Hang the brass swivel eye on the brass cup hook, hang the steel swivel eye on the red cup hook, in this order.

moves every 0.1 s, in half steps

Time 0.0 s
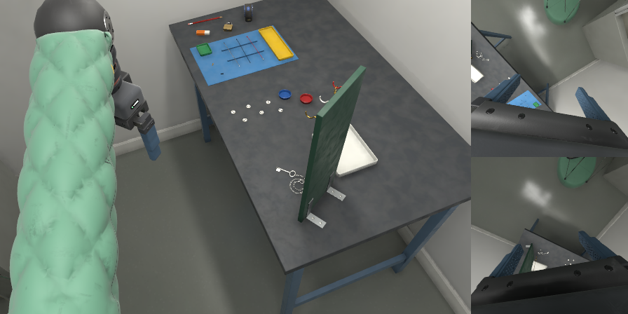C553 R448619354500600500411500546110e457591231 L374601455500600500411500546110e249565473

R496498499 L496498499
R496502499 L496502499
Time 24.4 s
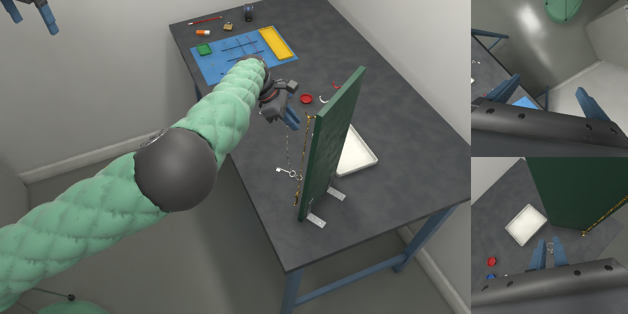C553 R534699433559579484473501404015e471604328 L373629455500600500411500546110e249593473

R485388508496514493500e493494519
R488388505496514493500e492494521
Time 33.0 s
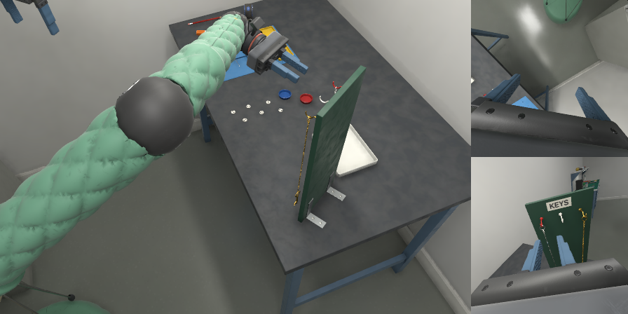C553 R534656433576521439437500422030e462600350 L374629455500600500411500546110e249593473

hold
hold
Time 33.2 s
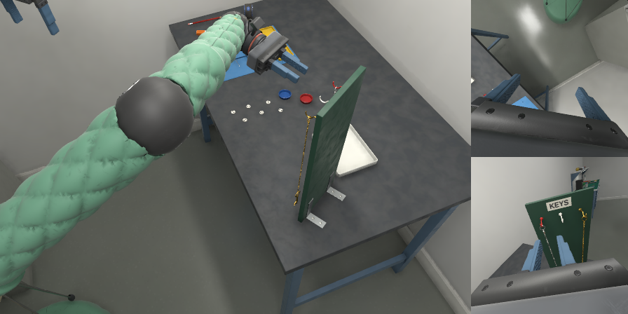C553 R534656433576521439437500422030e462600350 L374629455500600500411500546110e249593473

hold
hold
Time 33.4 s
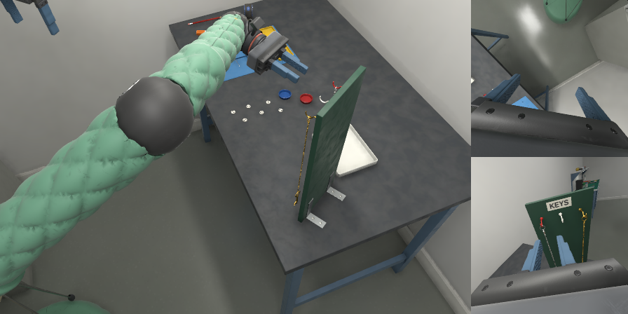C553 R534656433576521439437500422030e462600350 L374629455500600500411500546110e249593473

hold
hold
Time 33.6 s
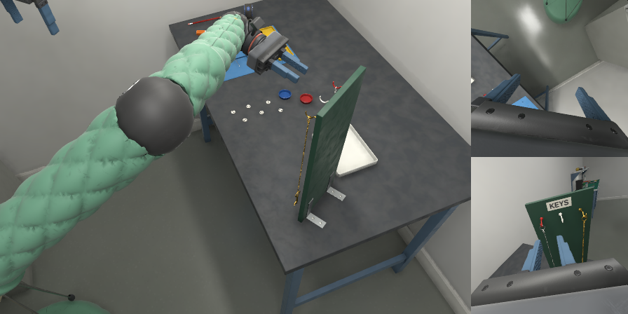C553 R534656433576521439437500422030e462600350 L374629455500600500411500546110e249593473

hold
hold
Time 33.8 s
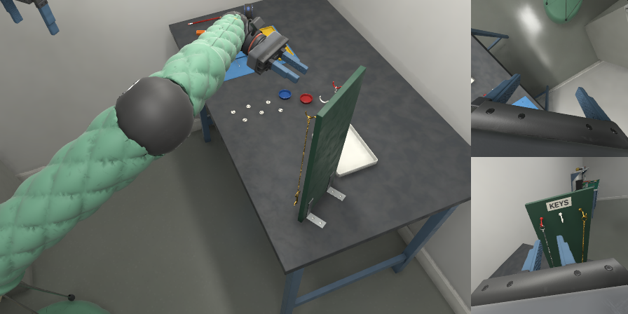C553 R534656433576521439437500422030e462600350 L374629455500600500411500546110e249593473

hold
hold
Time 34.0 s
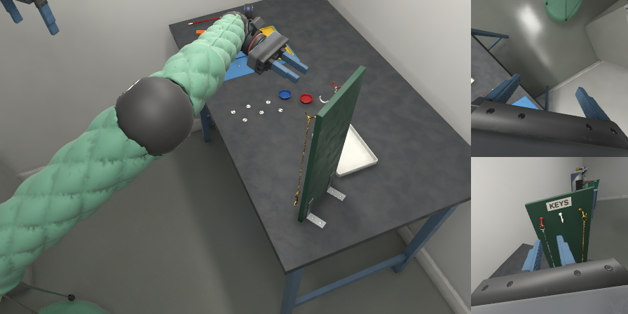C553 R534656433576521439437500422030e462600350 L374629455500600500411500546110e249593473

hold
hold
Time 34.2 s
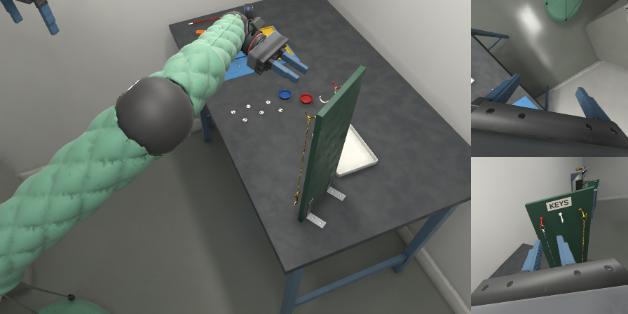C553 R534656433576521439437500422030e462600350 L374629455500600500411500546110e249593473

hold
hold
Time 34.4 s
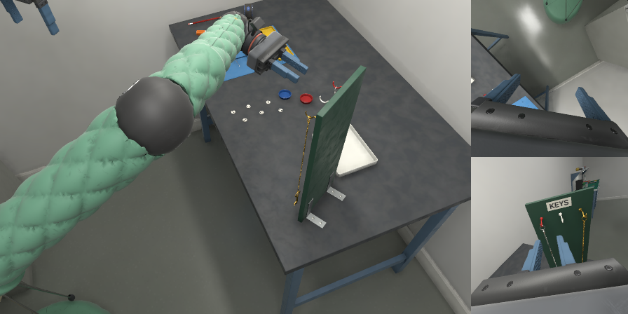C553 R534656433576521439437500422030e462600350 L374629455500600500411500546110e249593473

hold
hold
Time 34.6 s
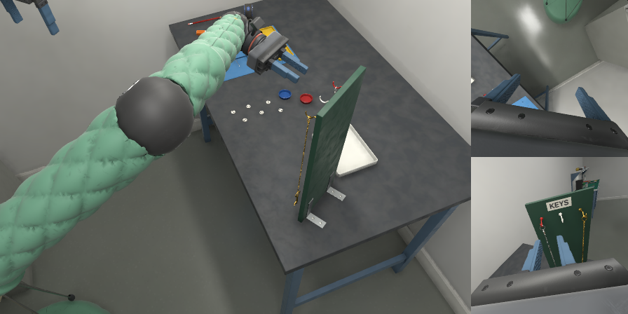C553 R534656433576521439437500422030e462600350 L374629455500600500411500546110e249593473

hold
hold
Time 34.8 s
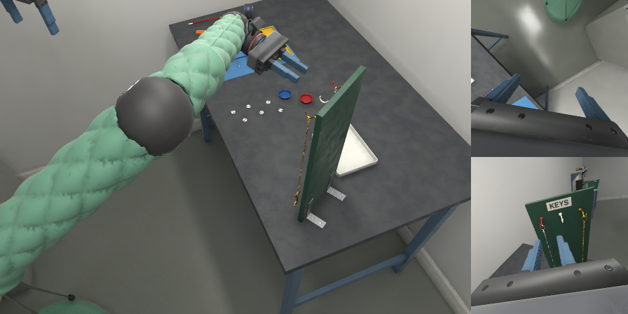C553 R534656433576521439437500422030e462600350 L374629455500600500411500546110e249593473

hold
hold
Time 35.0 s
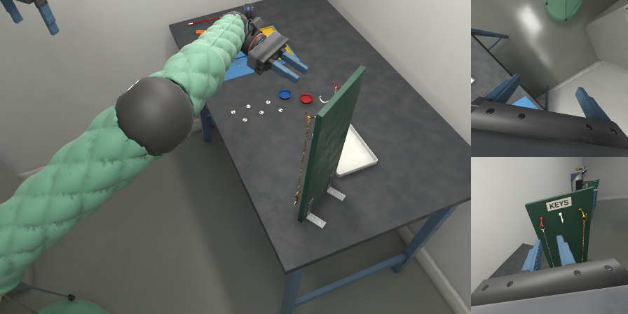C553 R534656433576521439437500422030e462600350 L374629455500600500411500546110e249593473

hold
hold
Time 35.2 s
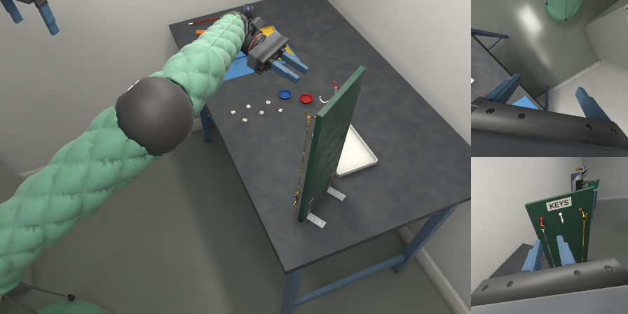C553 R534656433576521439437500422030e462600350 L374629455500600500411500546110e249593473

hold
hold
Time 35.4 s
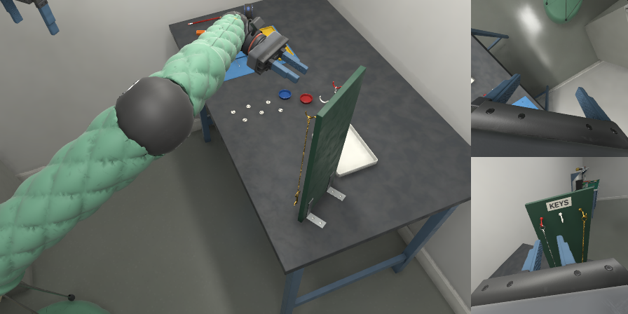C553 R534656433576521439437500422030e462600350 L374629455500600500411500546110e249593473

hold
hold
